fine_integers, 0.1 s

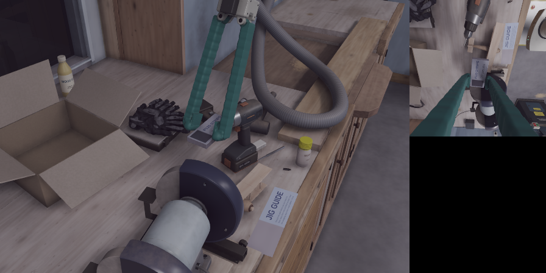R 691 164 285, 4 44 -90, -100 9 0, 55. Camera 303 872 822, 40 -71 -57, -87 -49 0
69132,16390,28524,-18739,20441,4402,5504

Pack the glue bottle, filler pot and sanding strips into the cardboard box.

74306,17828,30117,-18210,20545,4466,4568
